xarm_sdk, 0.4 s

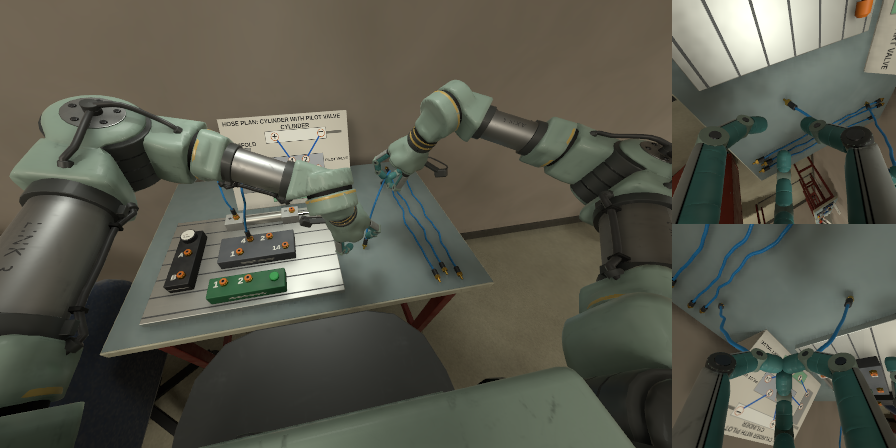R 578 -242 191, 36 21 -91, -44 90 3, 3, tips 0 -9 133, 6 2 133, -11 6 133. L 444 -126 136, 31 -31 -90, 93 29 22, 44, tips 0 30 147, 26 -15 147, -26 -15 147. Base. Head -10 48. Camera 104 -16 575, 66 -12 -75, -17 -98 0
right.set_servo_cartesian([578.5, -241.5, 191.4, 178.1, 24.7, -154.5])
right.set_gripper_position(17)
right.move_thumb(0.0, -9.4, 132.6)
right.move_index(6.3, 2.4, 132.7)
right.move_middle(-10.5, 6.2, 133.5)
left.set_servo_cartesian([443.6, -126.2, 135.7, 166.3, 22.5, 102.2])
left.set_gripper_position(265)
left.move_thumb(0.0, 30.1, 146.9)
left.move_index(26.4, -14.8, 146.6)
left.move_middle(-25.9, -15.1, 146.7)
base.move(0.0, 0.0, 0.0)
head.move(-10.0, 48.0)

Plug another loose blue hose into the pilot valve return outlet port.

right.set_servo_cartesian([578.8, -241.7, 182.3, 178.1, 24.7, -154.5])
right.set_gripper_position(0)
right.move_thumb(0.0, -6.2, 130.3)
right.move_index(0.8, 0.8, 128.6)
right.move_middle(-3.5, 2.4, 128.9)
left.set_servo_cartesian([441.6, -135.8, 125.8, 166.7, 21.3, 102.5])
left.move_thumb(0.0, 30.2, 146.9)
left.move_index(26.5, -14.8, 146.5)
left.move_middle(-25.3, -14.6, 146.6)
base.move(0.1, 0.0, 0.0)
